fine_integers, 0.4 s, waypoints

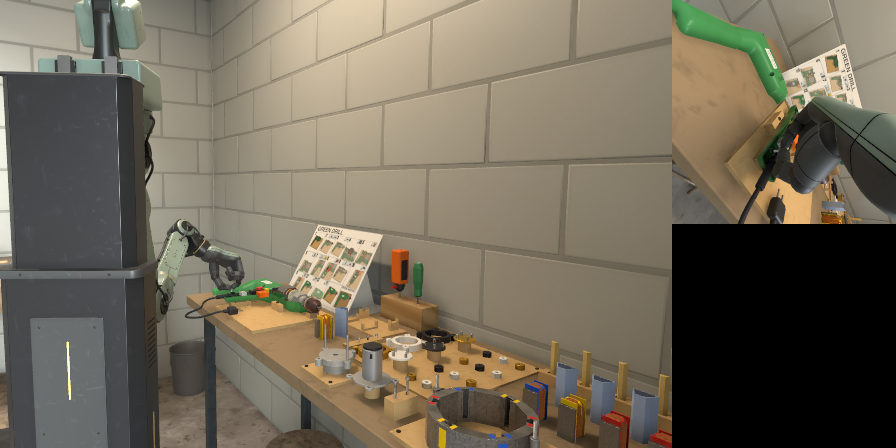R 548 -183 64, -26 -37 -89, 67 -73 11, 0, tips 22 43 129, 25 64 131, 8 53 82, -13 49 74. Base. Camera -1029 -437 431, 99 -6 -9, -6 -100 1
54801,-18258,6381,26438,9961,-5566,0,2250,4254,12863,2502,6388,13079,842,5313,8208,-1343,4932,7360,0,0,0

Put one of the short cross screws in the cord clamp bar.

54781,-18240,6056,26439,9967,-5568,0,2300,4532,12741,2588,6126,12987,841,5312,8196,-1341,4882,7430,0,0,2
